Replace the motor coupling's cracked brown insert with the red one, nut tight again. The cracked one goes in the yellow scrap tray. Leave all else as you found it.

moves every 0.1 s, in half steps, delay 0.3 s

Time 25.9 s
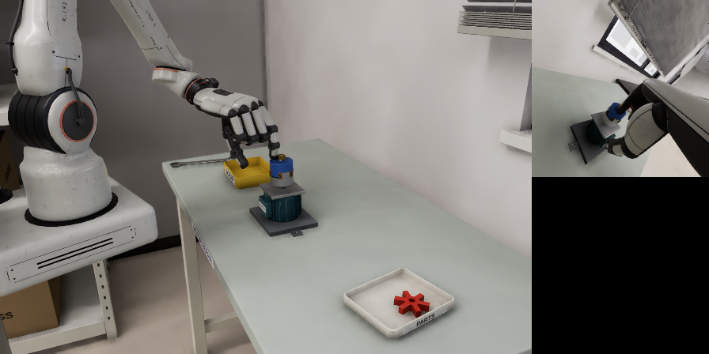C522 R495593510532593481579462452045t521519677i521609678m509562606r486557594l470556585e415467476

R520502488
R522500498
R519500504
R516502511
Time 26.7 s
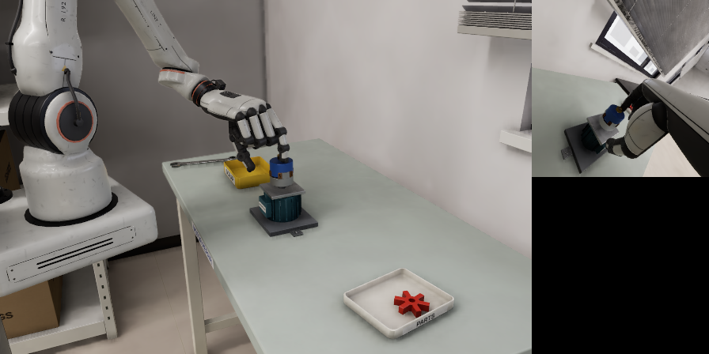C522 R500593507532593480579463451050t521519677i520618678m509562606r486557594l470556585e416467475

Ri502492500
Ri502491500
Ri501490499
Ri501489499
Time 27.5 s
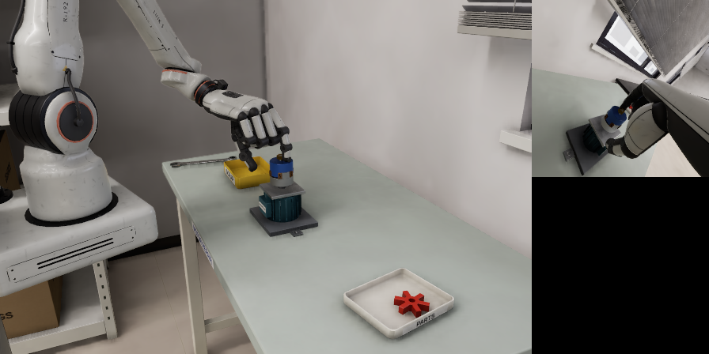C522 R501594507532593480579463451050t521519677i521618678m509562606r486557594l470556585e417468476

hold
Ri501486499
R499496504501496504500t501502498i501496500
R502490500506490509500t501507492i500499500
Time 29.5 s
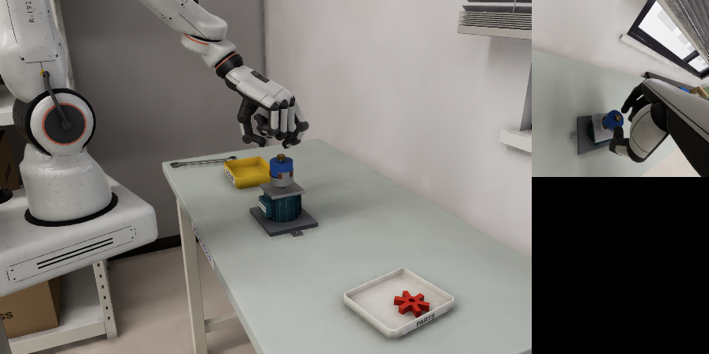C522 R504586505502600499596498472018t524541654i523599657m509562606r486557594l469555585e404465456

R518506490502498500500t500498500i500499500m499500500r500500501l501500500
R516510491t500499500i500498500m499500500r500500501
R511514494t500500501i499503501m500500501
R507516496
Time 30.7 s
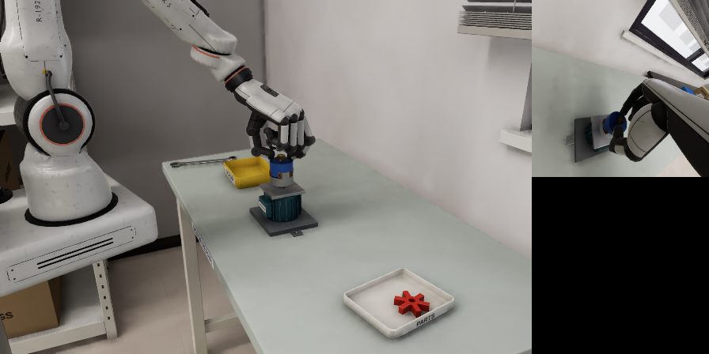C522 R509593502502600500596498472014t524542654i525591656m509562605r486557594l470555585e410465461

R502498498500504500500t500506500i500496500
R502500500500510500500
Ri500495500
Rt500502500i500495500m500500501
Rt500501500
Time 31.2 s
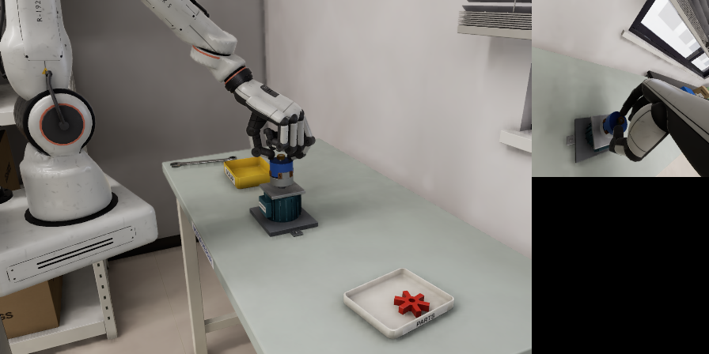C522 R509593502502600500596498471012t524543654i525591656m509562605r486557594l470555585e410465461

Rt500502500i500495500
Rt500497500i500495500
Rt500499500i500499500
Rt501504498i501497498m500500498r500500498l500500499
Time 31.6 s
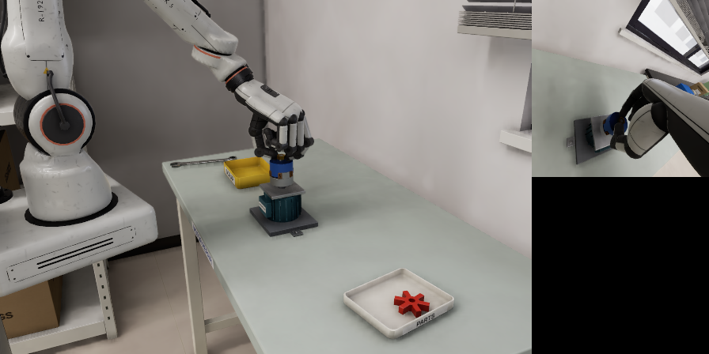C522 R509593503502600500595498468005t524548654i525585657m509562605r486557594l470555585e411465462

Rt501509497i501494496m500499495r500500496l501500496
Rt501511496i501491495r500500496
Rt501509497i501492496m500500495r500500496l501501496
Rt501509497i502491496m500500495r500500496l501501496
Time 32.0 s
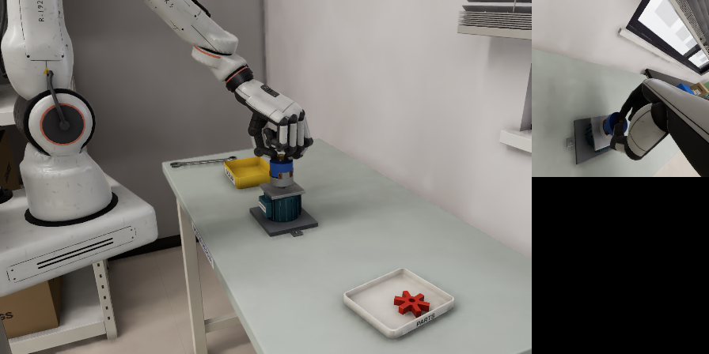C522 R509593503502600500595498468004t524547654i526583657m509562605r486557594l470555585e411465462

Rr500500496
R500498498500498500500i502490496m500500496r500501496l500501497
R500496498500484500500m500500496r499501496l500501497
R500494500500470500500
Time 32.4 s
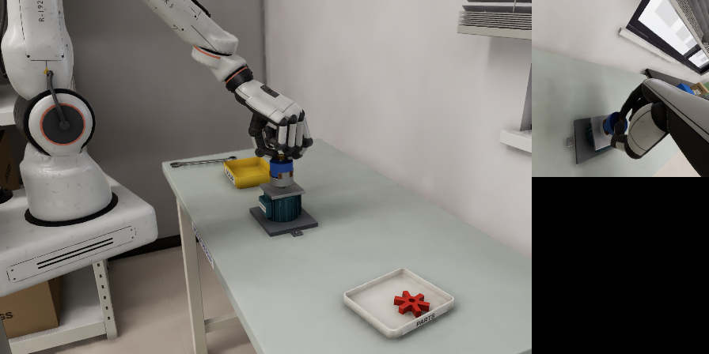C522 R509594503502600500595498468001t524549654i526582656m509561599r486557588l470556579e411465462

R500494500500464500500m500501496r499501496l500501497
R502492500502464500500
R500494498502478500500
R500496498m500502498r500502498l500501498
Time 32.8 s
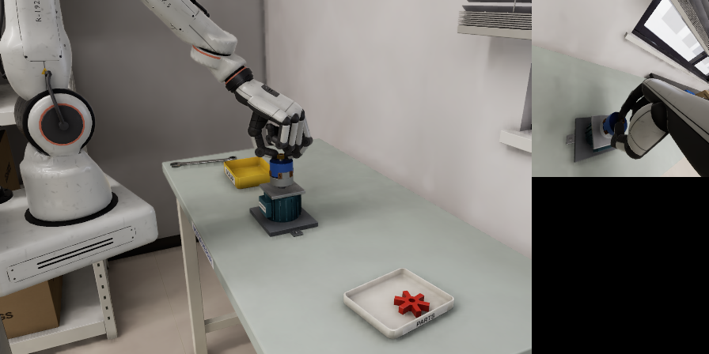C522 R509593503502600499598498479001t524549654i526582656m509561593r486558584l470557576e409465460

hold
R500500500500500500500
hold
R500498498
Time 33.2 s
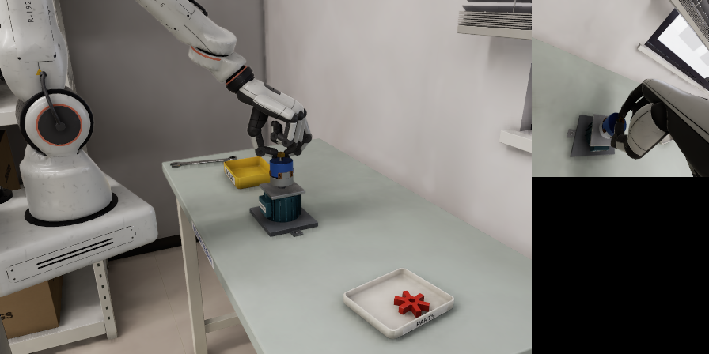C522 R510592503502600500600498496002t524549654i526582656m509563590r486559581l469558573e406465458

R500486498
R500474500
R504464501500502500500
R513462504500504500500
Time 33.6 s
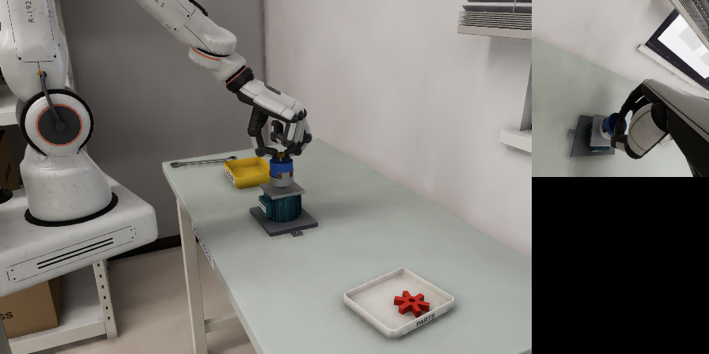C522 R510592503502600500600498496002t524549654i526582656m509564589r486560580l469559572e406465458

R528468509500510500500
R545478513500518500500
R565496518500526500500
R574514522498532500500
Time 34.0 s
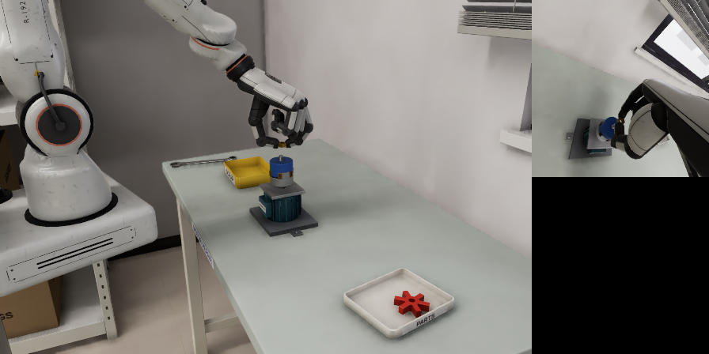C522 R511585503502600500600498495003t524549654i526582656m509564589r486560580l469559572e403465456

R571538520498534500500
R560558517500534498500
R552572514500536498500t502510496i501491496r500501499
R549580513499536496500
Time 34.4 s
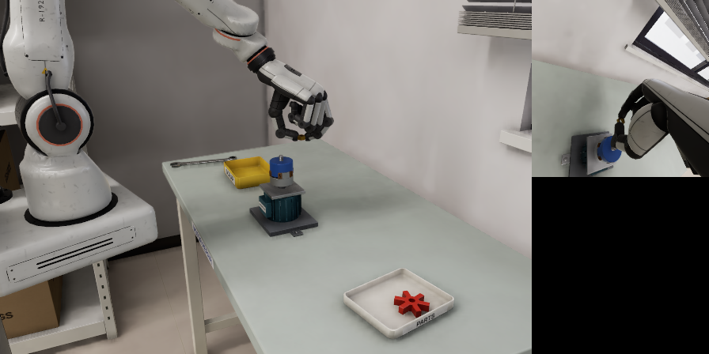C522 R524584507501600500597499476003t524549654i526582656m509564589r486560580l469559572e416466464

R547584513499536496500
R543584512499534496500
R539582511500534498500
R532582508500534498500
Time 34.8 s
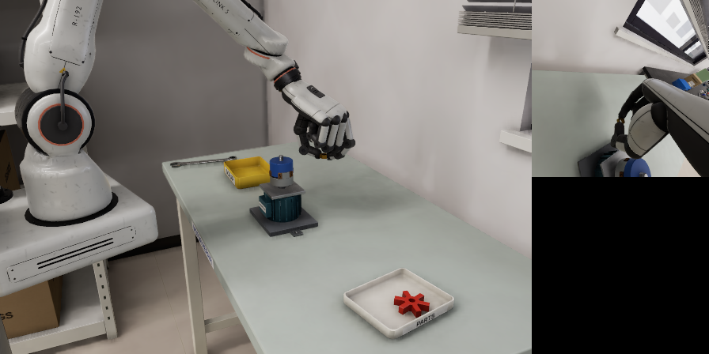C522 R536599511500600499587499451002t524549654i526582656m509564589r486561579l469559572e436473478

R521578504500530498500
R509570502500526498500
R502550500500518498500
R498536498500510498500
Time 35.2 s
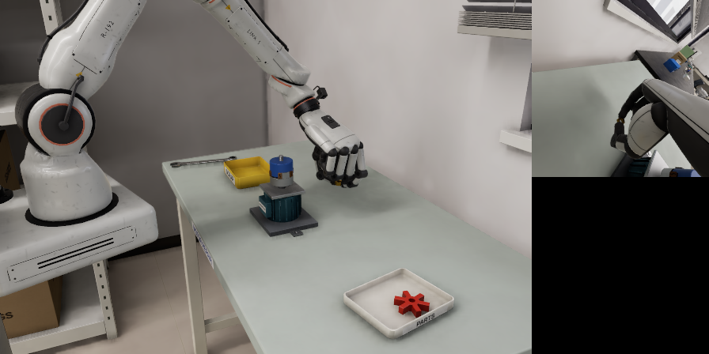C522 R546619513500600499570499428002t524549654i526582656m509564589r486561579l469559572e456489492

R498522498
R498518498
hold
R498506498
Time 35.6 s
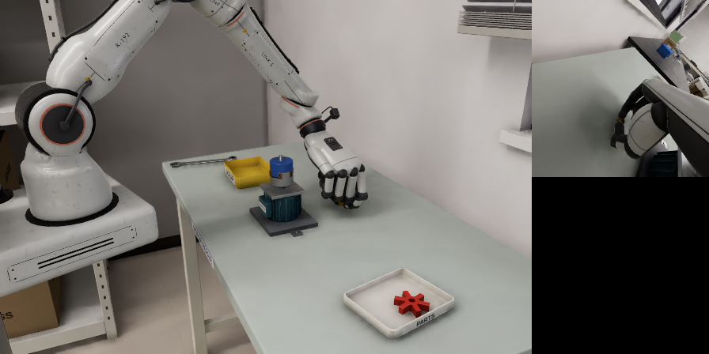C522 R546630514501600498560498420002t524549654i526582656m509564589r486561579l469559572e460495496

hold
hold
R498502500t501505498i501496498
R498500500t500500501i500499500
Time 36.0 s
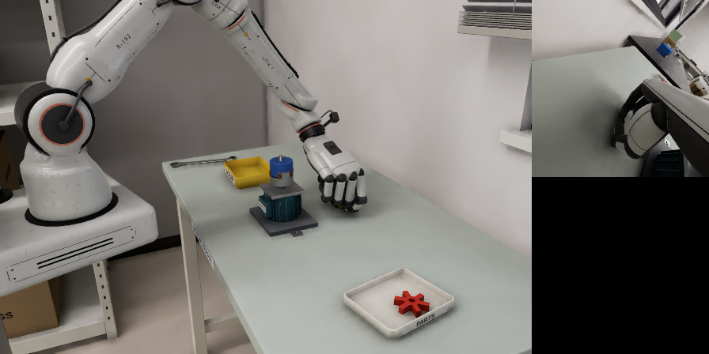C522 R546631514501600499560498420002t524549654i526581656m509564589r486561579l469559572e461496496

Rt500499500i500501500
Rt500498500i500501500
Rt500498500i500502500
Rt500497500i499503500
Rt500494501i499508501m500499506r500500504l501498505
R497496496t500493501i498509501m500499508r500498505l500498504
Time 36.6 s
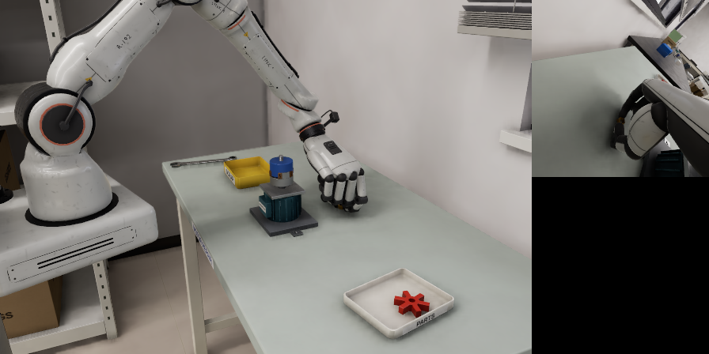C522 R547631514501600499560498420005t524547654i526583656m509564589r486561579l469559572e461496496

R498484498t501493501i499508501m500499508r500497510l501497508
R500470498t500496500m500500508l501499504
R500448498t500501500i500499500m500499507r500500505
R500436498t499503500m500499506r500500503l500500502
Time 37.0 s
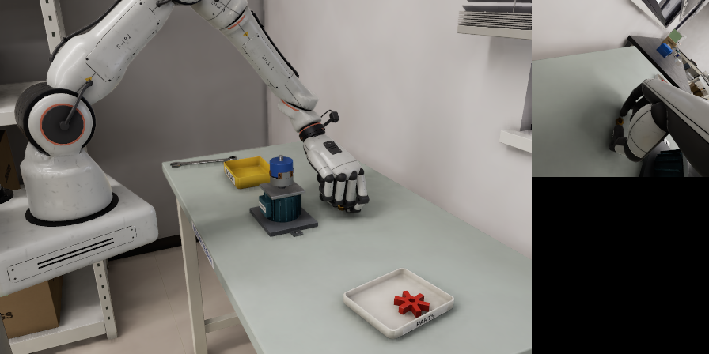C522 R546630514501600499560498420016t524541655i524592656m509563597r486559585l469557577e461495496

R500440500t500503500i500497500r500500503l500500502
R498458500t500502500m499500502l500500502
R498480500i500499500r500499502l501500502
Rr500499502l501500502
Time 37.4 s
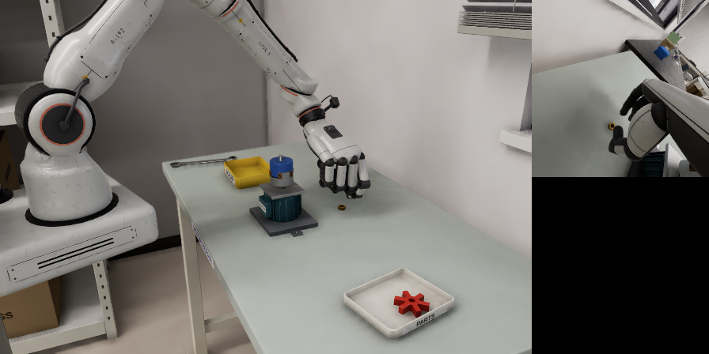C522 R547620514501600499561498420014t524541655i524592656m509562604r486558591l469556580e457491494

Rl500500502
Rl500499502
R500498498
Rt500496505i500505506m500500506
Rt500481517i500524519m499502527
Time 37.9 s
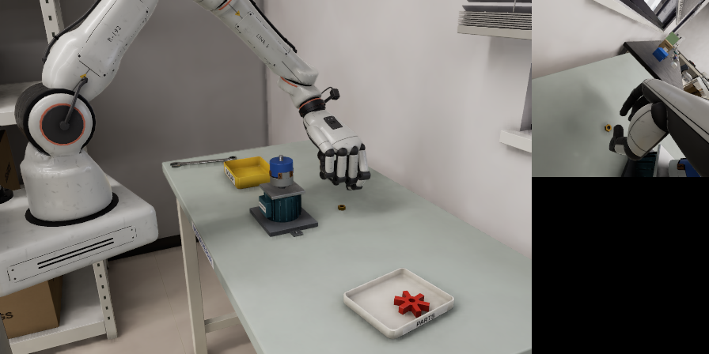C522 R546616514501600498561498420012t524543655i525591657m508561605r486557594l469556584e455489492

Rt500460522i503543521m498531559
Rt499453515i506544513m497577564
Rt499463504i508532502m501575543
Rt498481499i507514499m503555514
Rt498491498i504506498m503524500
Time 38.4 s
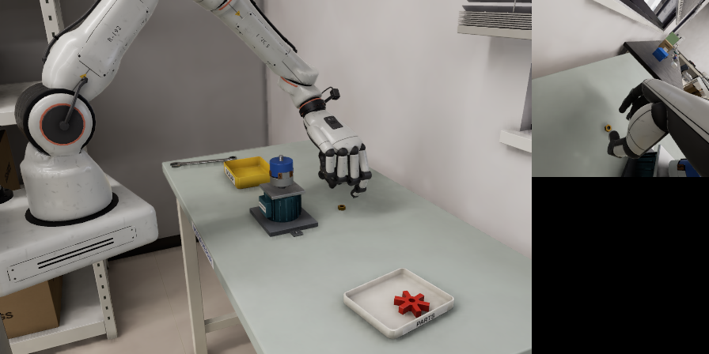C522 R546616514501600498561498420045t524524672i524616676m507565636r486557594l470555585e455489492

Rt498496499m501511499
hold
R498494498t500508501i500499499m500496500
R498484498t500514501i500495499m500489500
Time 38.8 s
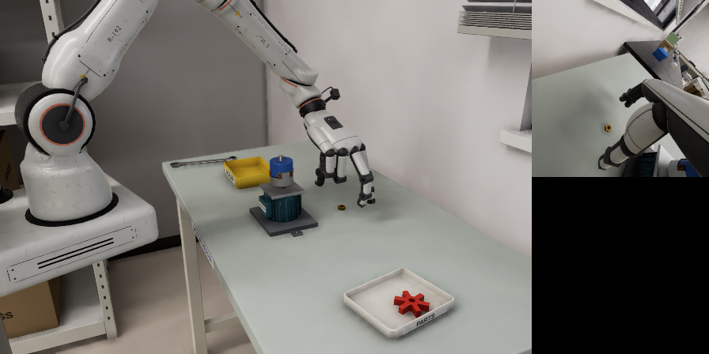C522 R546616514501600498561498420136t522486676i533645678m509647678r486557594l470555585e455489492

R500468498502502498500t500515501i501494499m500488500
R500446498505504493500t500512500m500488500
R491428496508508488500t500513500i501493499m500488500
R476416491511510486500t500513500i500490500m500488500
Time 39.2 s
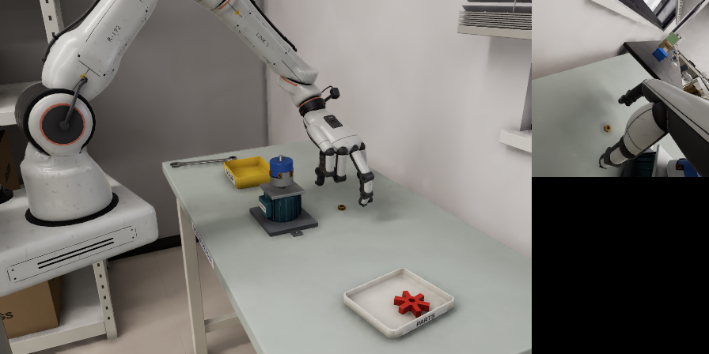C522 R546614514501600499560498420123t521496677i533638680m509641678r486557594l470555585e454487491

R458416486511510484500t500513500i500489500m500488500
R444422483511510482500t500511500i500489500m500488500
R431432479511512482500t500510500i500489500m500488500
R422440477509512484500t500502500i500489500m500489500
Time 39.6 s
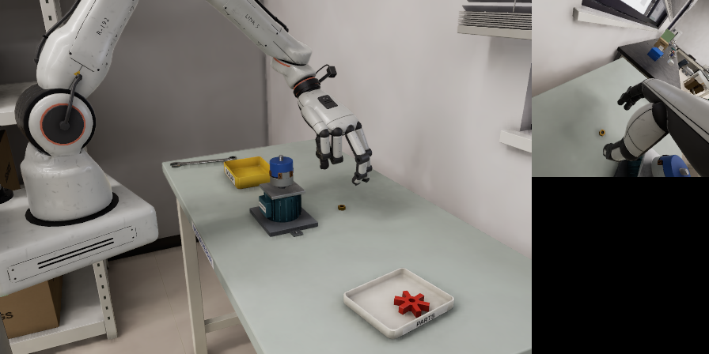C522 R545600513509599504556498417098t521509677i534630678m509628678r486557594l470555585e446480486

R418448476509510484500t500501500i500495500m500495500
R413464474509510484500t500502500i500495500m500497500
R413482474507510484500t500501500i500499500
R426498478506508489500t500499500
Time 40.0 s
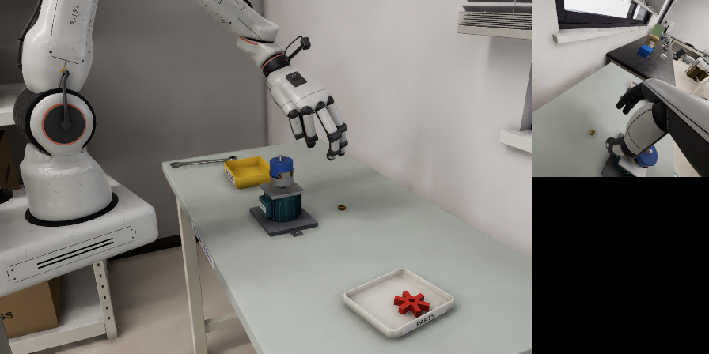C522 R529583509526596512548498412071t521520677i534614678m509612678r486557594l470555585e422468472

R444508483505506493500t500501500i500499500m500499500
R465518489503504495500t500508499i499495499m500496499r500501498l501501498
R480524494t500501500i500499500m500499500r499500500l501500500
R491526498t499500500i500499500m500501500
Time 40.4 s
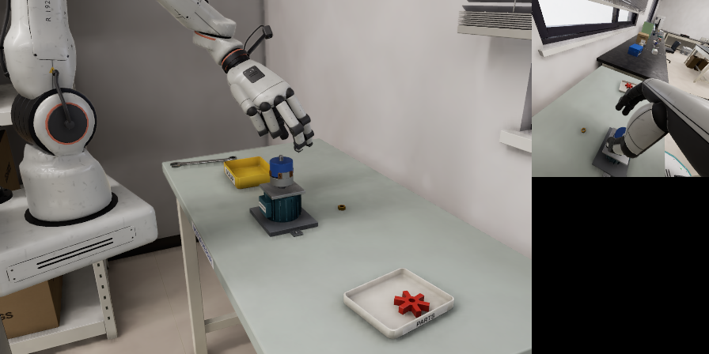C522 R514580504537592515543498410069t521521677i534612678m509610678r486557594l470555585e412465464

R498522498t500497500r500500501l500500501
R500512498500502500500t500499500
hold
hold
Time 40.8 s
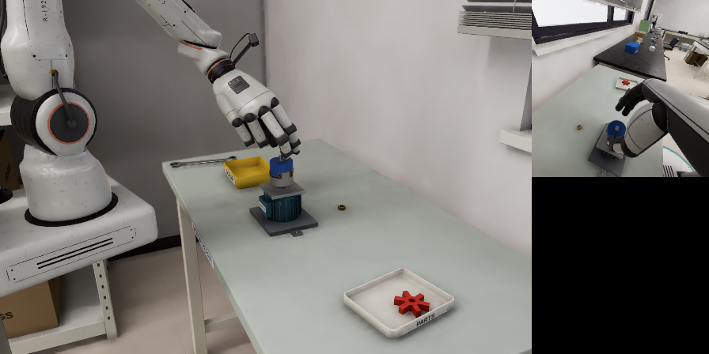C522 R509584503539591516541498409065t521524676i534610678m509609678r486557594l470555584e410465463

hold
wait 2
R500508498
R498518498
R498524498
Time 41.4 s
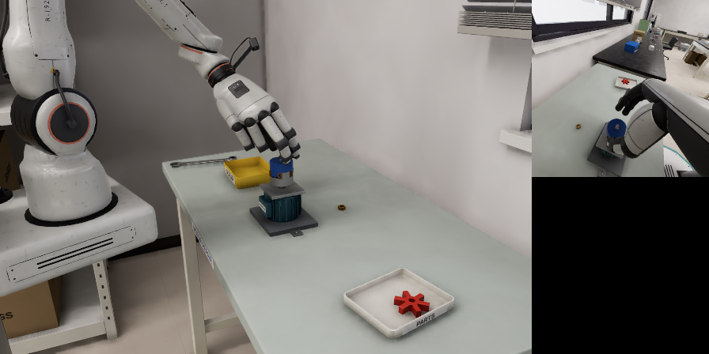C522 R509586503539591516540498409066t521523676i534610678m509610678r486557594l470556585e411465464

R498524500
R500524498
R500520498
hold
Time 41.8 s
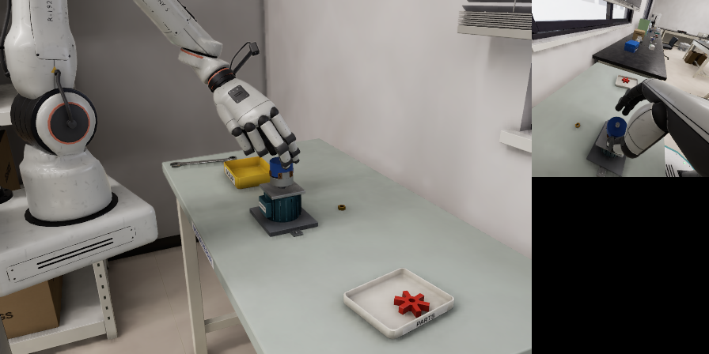C522 R509590503539591516540498408066t521523676i534610678m509610678r486557594l470556585e414466467

hold
hold
R500500498t500505500i500495500m500495500
hold
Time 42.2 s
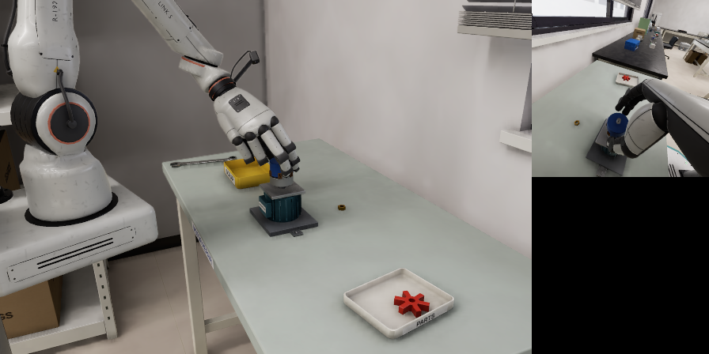C522 R509594503539591516540498408066t521523676i534610678m509610678r486557594l470556585e416466468

Rt500505500i500495500m500495500
Rt500504500i500495500m500495500
Rt500504500i500495500m500495500
Ri500495500m500495500
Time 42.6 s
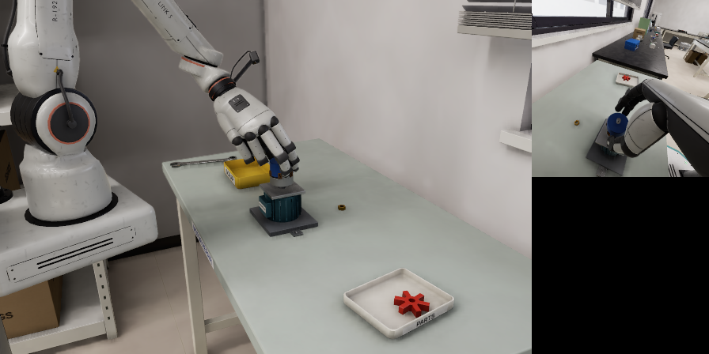C522 R509594503539591516540498409059t521526676i534606678m509607678r486557594l470556585e416466468

Rt500499500i500495500m500495500
Ri500494500m501500500
Rt501511499i499495499m500496499r500500498l500500499
Rt502525495i499491497m500491497r500500496l500500496
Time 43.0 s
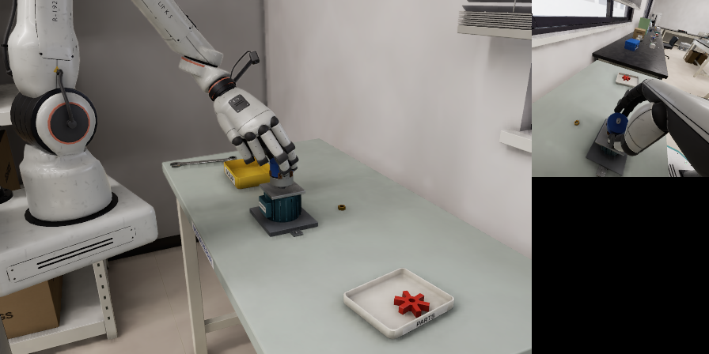C522 R509594503539591516540498408050t521529677i534600678m509600678r486557594l470556585e415466468

Rt503534491i498486496m499485495r500500496l501501496
Ri498485496r500500496l501501496
Rt502532492i498483496m499484495r500500496l501501496
Rr500500496
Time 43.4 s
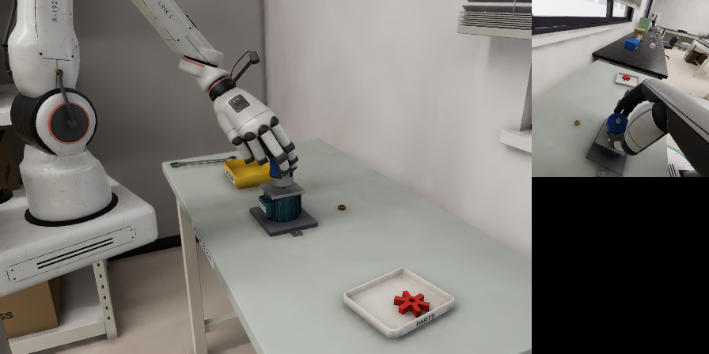C522 R509594503539591516540498409046t522532676i534599678m509600678r486557591l470556581e416466468

Rr500501496l500501497
Rt502532491r500501496l500501497
hold
R500492500r499501496l500501497
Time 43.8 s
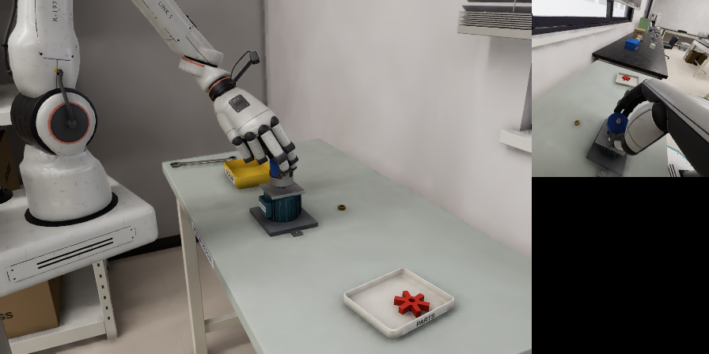C522 R509594503539591516540498409046t522532676i534598678m508599678r486557586l470557577e416466468

R500478500
R500464500
R500456498r500502498l500501498
R500452498
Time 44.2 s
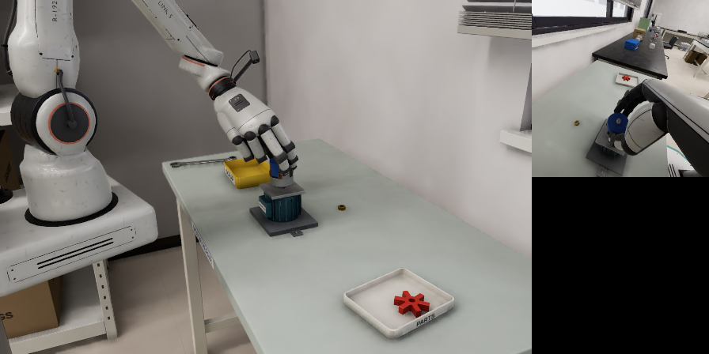C522 R509593503539591516540498408046t521532676i534598678m508599678r486558582l469558574e415466468

R500454498
R505458495
R515460491500502500500
R530470478500504500500
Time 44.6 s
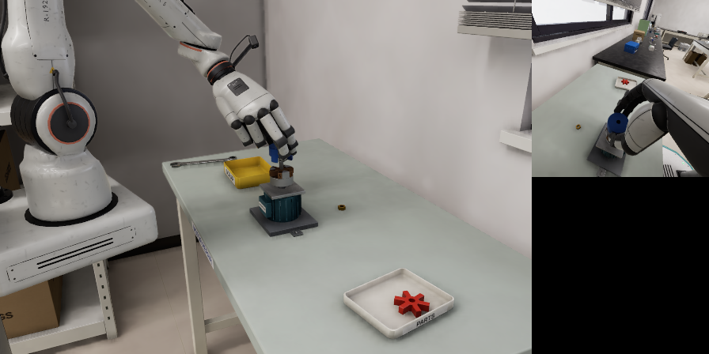C522 R509584503539591516540498409046t521532676i534598678m508599678r486560580l469559572e411465463

R550482466500506500500
R566504452500510500500
R575526446500514498500
R571548449500514498500
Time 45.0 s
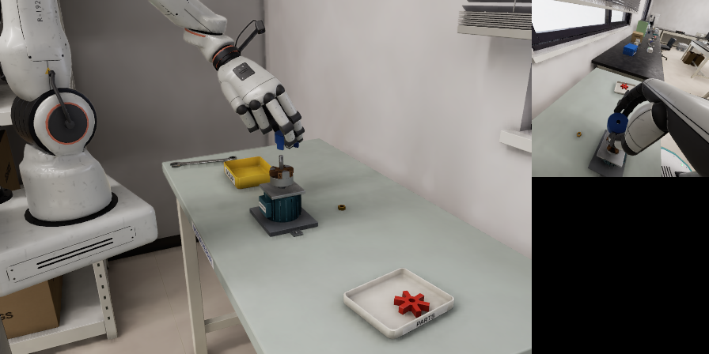C522 R513576499539591515539499408046t521532676i534598678m508599678r486560580l469560572e408465460

R564562453500512498500
R559572456498512498500
R559576456498514498500
R559576458500514498500
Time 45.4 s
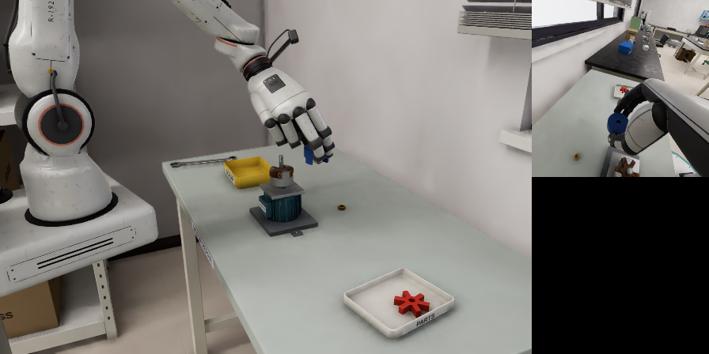C522 R531585487540591512529499404046t521532676i534598678m508599678r486560580l469560572e422467468

R555576460499512496500
R546578464499512496500
R534580475500512498500
R519574484500510498500
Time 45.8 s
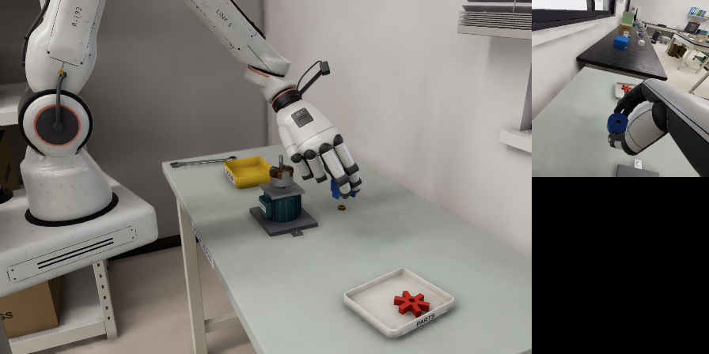C522 R543600479541591508521499402046t521532676i534598678m508599678r486560580l469560572e436472473

R505566493500508498500
R498548498500506498500
R496534501
R498520500
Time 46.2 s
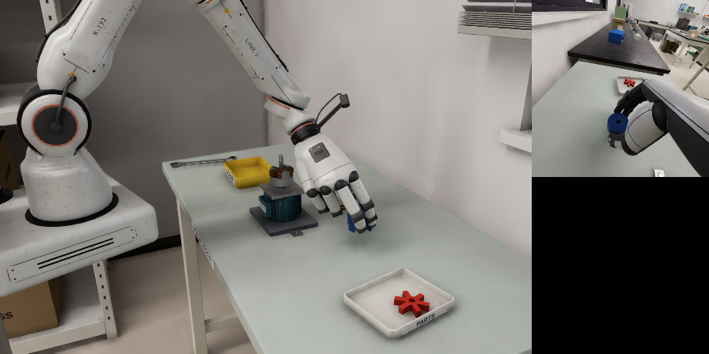C522 R550617474542591505514499401046t521532676i534598678m508599678r486560580l469560572e452481478

hold
hold
Rt502524494i498487497m500488496r499501500
R496500499t501508499i499496499m500496499r500501500
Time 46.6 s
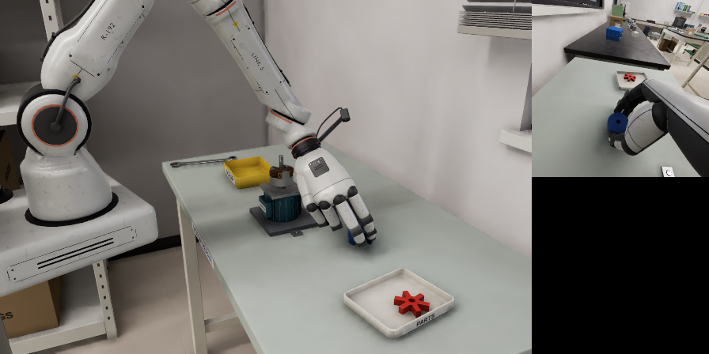C522 R550623474543590504512498401046t521532676i534598678m509599678r486560580l469560572e458485480

Rt500499500i500501500m500501500r500499500
Rt500499500r500499500
Rt499499500i500502500m500502500
R498500500t500499500i500502500m500502500
Rt500495500i500506500m500506500r500500502l500499502
R500496500t500492500i500509500m500509500r500499503l501496504
R500484498t500494500m500507500r500498508l500499506
